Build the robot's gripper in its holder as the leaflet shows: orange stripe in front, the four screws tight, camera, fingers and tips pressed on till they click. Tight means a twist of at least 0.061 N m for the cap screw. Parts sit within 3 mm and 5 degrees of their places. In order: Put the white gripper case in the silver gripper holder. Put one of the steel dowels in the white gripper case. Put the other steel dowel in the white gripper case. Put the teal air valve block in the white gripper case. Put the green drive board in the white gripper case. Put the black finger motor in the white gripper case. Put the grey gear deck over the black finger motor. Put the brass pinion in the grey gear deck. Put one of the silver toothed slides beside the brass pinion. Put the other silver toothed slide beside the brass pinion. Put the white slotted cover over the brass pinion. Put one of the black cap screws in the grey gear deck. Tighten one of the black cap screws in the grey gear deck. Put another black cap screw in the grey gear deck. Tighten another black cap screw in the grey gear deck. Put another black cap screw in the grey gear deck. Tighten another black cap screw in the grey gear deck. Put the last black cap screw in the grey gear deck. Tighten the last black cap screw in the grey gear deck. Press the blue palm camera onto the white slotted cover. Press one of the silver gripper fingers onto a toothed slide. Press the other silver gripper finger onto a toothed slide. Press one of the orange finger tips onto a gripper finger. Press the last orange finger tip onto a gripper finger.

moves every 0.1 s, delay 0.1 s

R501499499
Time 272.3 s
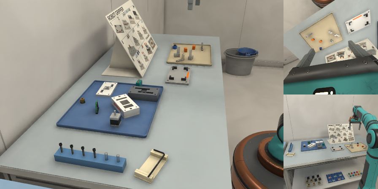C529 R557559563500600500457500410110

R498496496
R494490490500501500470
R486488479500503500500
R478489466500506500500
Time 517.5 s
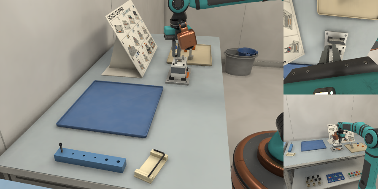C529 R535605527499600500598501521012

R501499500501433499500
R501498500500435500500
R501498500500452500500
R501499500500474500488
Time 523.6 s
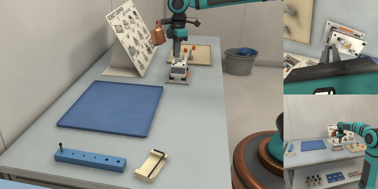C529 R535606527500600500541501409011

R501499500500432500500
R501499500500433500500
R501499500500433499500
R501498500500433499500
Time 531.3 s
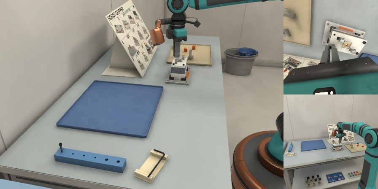C529 R535606527501600500518500402007

hold
hold
hold
R501499500500500500515
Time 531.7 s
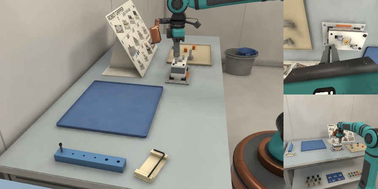C529 R535606527501600500505500400007

R501499500500500500505
hold
hold
hold
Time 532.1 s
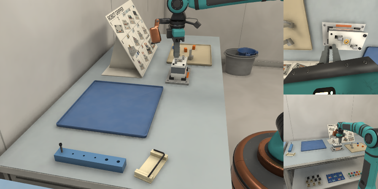C529 R535606527501600500505500400012

hold
R501496500
R501490500
R499482497500498500500
R495473491500495500500
R488471479500488499518
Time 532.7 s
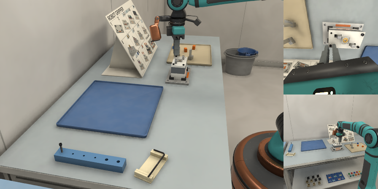C529 R535602527501600500506500400012

R479475466500480498500
R470485453501472496500
R463493442501466496500
R458498435502462496500
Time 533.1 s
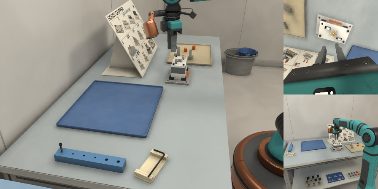C529 R527594514504600502531501405030

R456499432502461496500
R455499432502460496500
R455499433502460496500
R455499433503460497500
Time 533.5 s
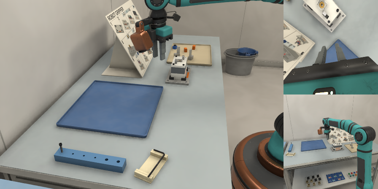C529 R512594491507599508571501430030

R455499433504460497500
R454499433504460498500
R454499433504460498500
R453499434504460499500
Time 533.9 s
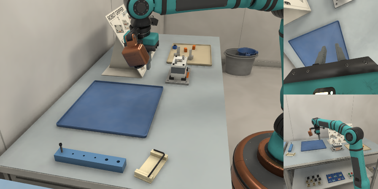C529 R497594466504599516596500472030

R454499433504460500500
R453499433504460501500
R453499433504460501500
R453499433504460502500
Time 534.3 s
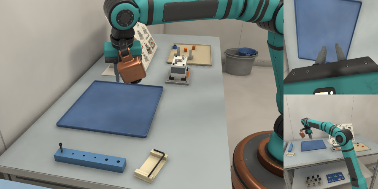C529 R481594442495598521598500521030

R452499432504460502500
R452499432504460503500
R452500431504460503500
R453504432503460504500
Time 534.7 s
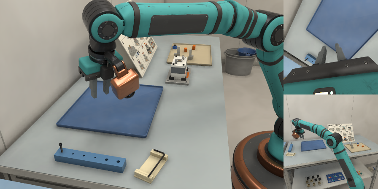C529 R464594417483596521577500564030

R454512433503461504500
R457521438502464505500
R464529448501470504500
R474529461500477503500
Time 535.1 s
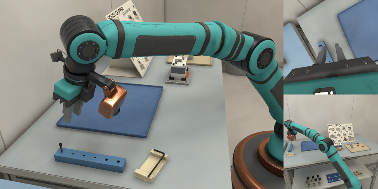C529 R449600393471595514540499592030

R485522477500486502500
R493513489500493502500
R498505497
hold
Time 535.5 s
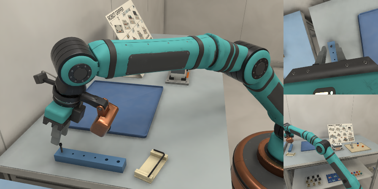C529 R444608385467594509523499597030

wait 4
R502498501
hold
hold
R501498501
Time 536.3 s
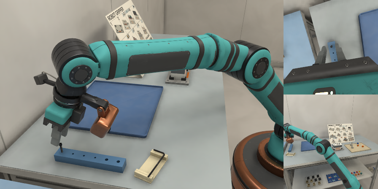C529 R444608385467594508523500597030

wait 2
R501500501
R501502501
R501506501499500500500
R502508501
R502508501
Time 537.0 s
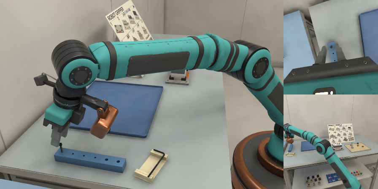C529 R443609385467594508523500597030

R502506501
R501502500
R501500500500500500470
hold
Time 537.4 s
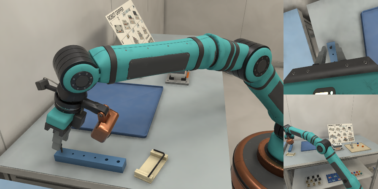C529 R444612385467594508523500597030

hold
hold
hold
hold
R502492501
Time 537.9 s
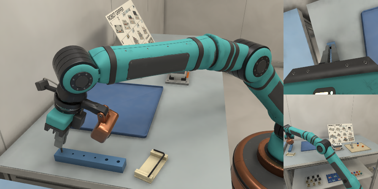C529 R443612385467594508523500597007

R502485501
R502471501
R501458501
R501447501
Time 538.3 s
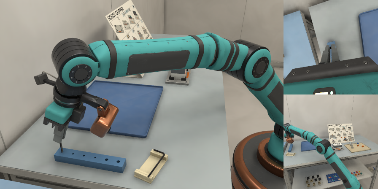C529 R444606385467594508523500597007

R503443503
R512450510500503500500
R521461519501506500500
R531475529501509500500
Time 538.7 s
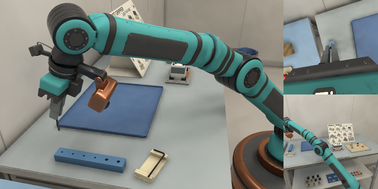C529 R445589387467594508525500597007

R537485535500510500500
R541494538500512500500
R548497545500514500500
R555498551500516500500
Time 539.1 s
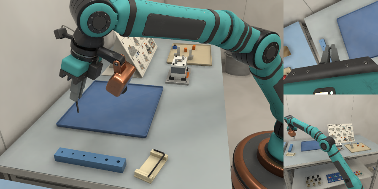C529 R455584397468594512535500594007

R561497559500518500500
R564497563500519500500
R564498565500520499500
R563499566500520499500
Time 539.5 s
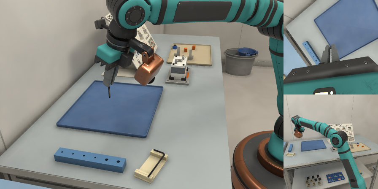C529 R476584420471594519556500583007

R561498566500520499500
R560498567500520499500
R558498567500520499500
R556498568500520500500
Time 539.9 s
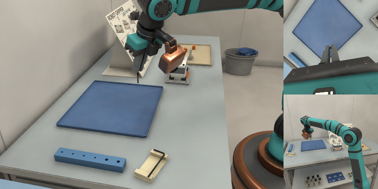C529 R497584444477594525575500567007

R553498568500520500500
R551497569500520500500
R549498569500520499500
R548498570501520499500
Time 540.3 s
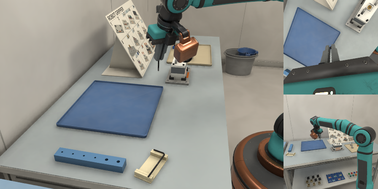C529 R514584469483594529588501547007

R546498570501521499500
R544497570501521500500
R543497570500521500500
R542497571500520500500
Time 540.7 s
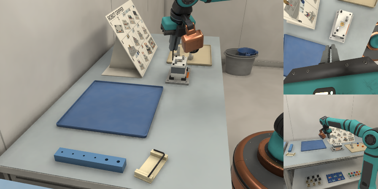C529 R529584494492594533597500524007

R539498568500519499500
R535499563501518499500
R528504551501515499500
R521510539501511500500
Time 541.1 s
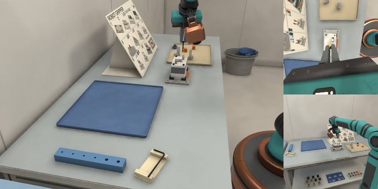C529 R541585517500594533600500501007

R512513523501506500500
R506512511
R502507503
R501504501
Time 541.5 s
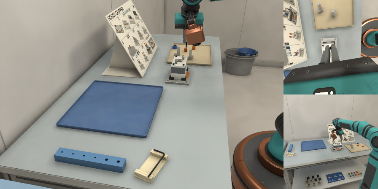C529 R545589526502594534600500493007

hold
R501499500
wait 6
R501500499
R501502499499501500500
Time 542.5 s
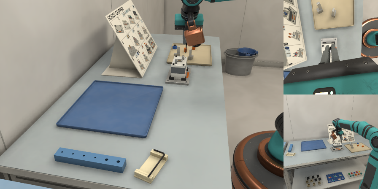C529 R545590526502594534600500493007

R501505499499501501500
R501506500
R501506500
R501505500499500501500
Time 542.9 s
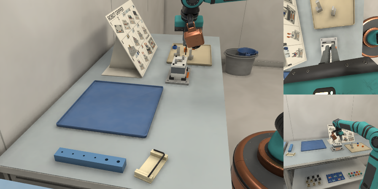C529 R545592525502594534600500493007

R501506500
R501506500
R501506499
R501506499
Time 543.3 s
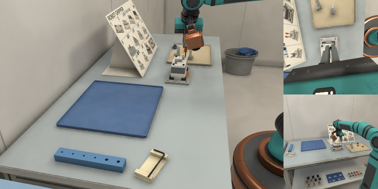C529 R545594525502594533600501492007

R501506500
R501506500
R501506500
R501506500
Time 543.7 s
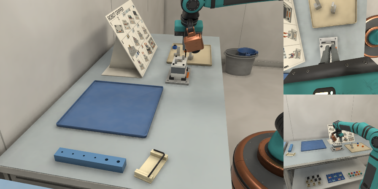C529 R545596525502594533600501492007

R501506500
R501505500
R501505500
R502505500
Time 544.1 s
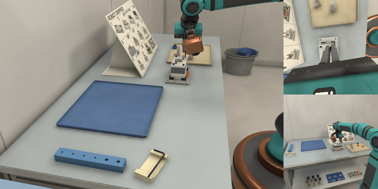C529 R545599525502594533600501492007

R502506500
R501506500
R501506500
R501506500
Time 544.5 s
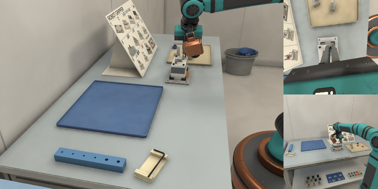C529 R545602525502594533600501492007

R501506500
R501506500
R501505500
R501499500
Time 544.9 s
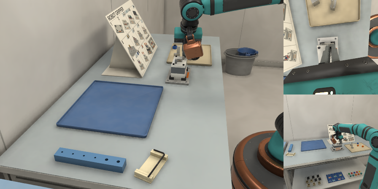C529 R545604525502594533600501492007

hold
hold
hold
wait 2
R501499500500500500514
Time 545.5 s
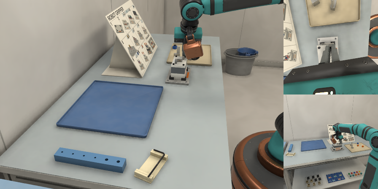C529 R545604525502594533600501492007

R501499500500500500505
hold
R501499500495497501500
R501500499489493501500
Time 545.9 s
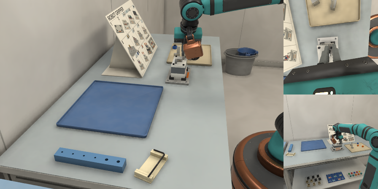C529 R545604525502595533600501493012

R501500500484490501500
R501501499482489500500
R501501500482488500500
R501501499482488499500
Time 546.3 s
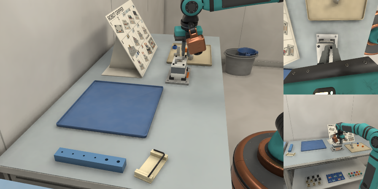C529 R545604525499599515600500504012

R501500500487491499500
R501500500493496500488
R501499500498499500500
R502499499
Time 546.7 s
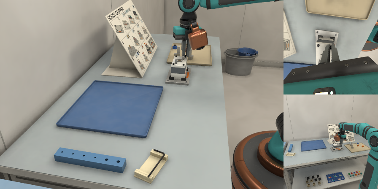C529 R545605525499600500599501514007

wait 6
R501500499
hold
hold
hold
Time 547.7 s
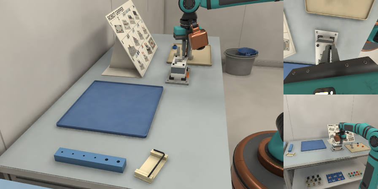C529 R545605525500600501599500514007

R501499500499523500500
R501499499499545500500
R501499499499563500500
R501499499500566500500
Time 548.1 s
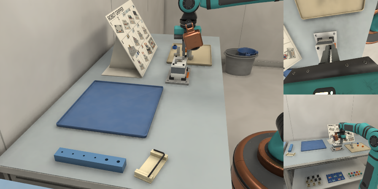C529 R545605525500600500598500481007

R501499499500567501500
R501499499500567501500
R501499499500566501500
R501499500500566501500
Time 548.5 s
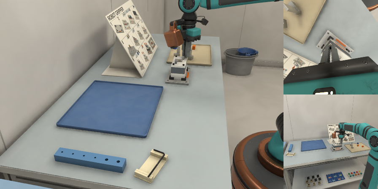C529 R545605525500600500554500416007

R501499500500566500500
R501499500500567500500
R501499500500567500500
R501499500500567500500
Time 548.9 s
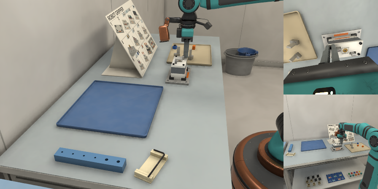C529 R545605525500600500486500401007

R501499499500567500500
R501499499500567500500
R501499500500567500500
R501499500500566500500
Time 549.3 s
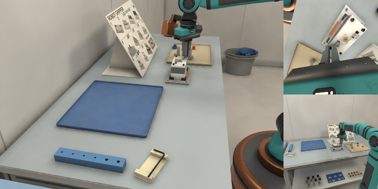C529 R545605525500600499418500443007

R501499500500566500500
R501499500500567500500
R501498500500567500500
R501499500500567499500
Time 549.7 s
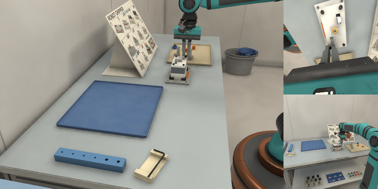C529 R545605525499600500405499531007

R501499500500566499500
R501499500500567499500
R501499500500564500514
R501499500499546500505
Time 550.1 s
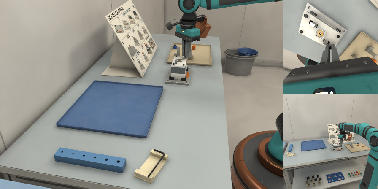C529 R545605525500600500457500590007

R501498499499524500500
R501492500
R501486500500499500500
R501485500500479500500
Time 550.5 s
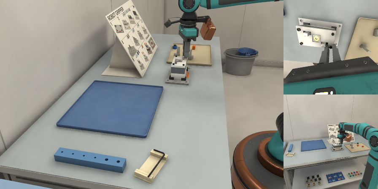C529 R545604525500600500487500599012

R501488500500457500500
R501493500500440500500
R501496500500434500500
R501498499501433501500
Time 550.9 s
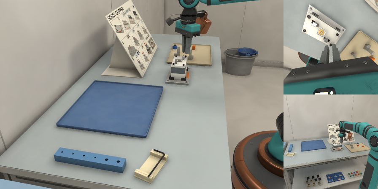C529 R545600525500600499440500580012

R501499499501433501500
R501499500500434501500
R501499500500434500500
R501499500500433500500
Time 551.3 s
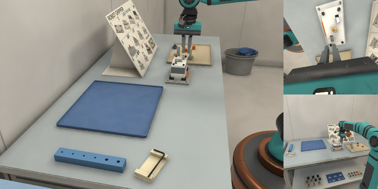C529 R545600525500600500401500511012

R501499500501433501500
R501499500500433501500
R501499500500433501500
R501499500500433500500
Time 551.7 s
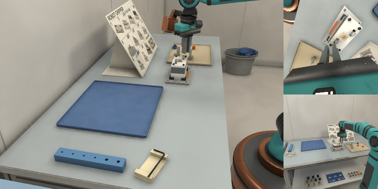C529 R545600525500600500424500435012

R502499500500433500500
R502499500500434500500
R501499500500434500500
R501498500500434501500
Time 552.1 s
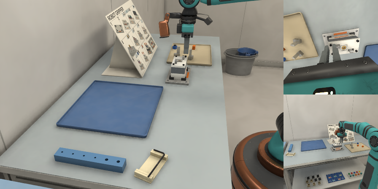C529 R545600525500600500495500400012

R501498500500433500500
R501499500500433500500
R501499500500433500500
R501499500500433500500
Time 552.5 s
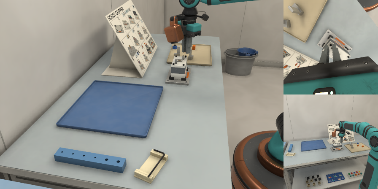C529 R545600525500600500569500428012

R501499500500433500500
R501499499500435500500
R501503499500452500500
R501508500500474500500
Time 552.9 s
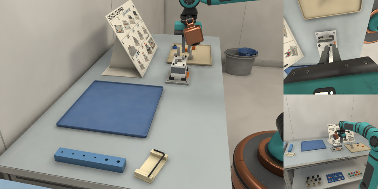C529 R545600525499600500600501491012

R501511500
R501512500
R501508500
R501504500500500500488
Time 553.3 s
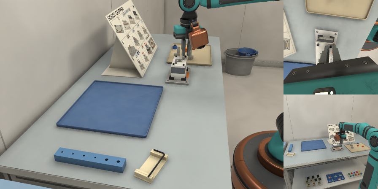C529 R545604525500600500599500514012

hold
hold
hold
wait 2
R501499500500523500500
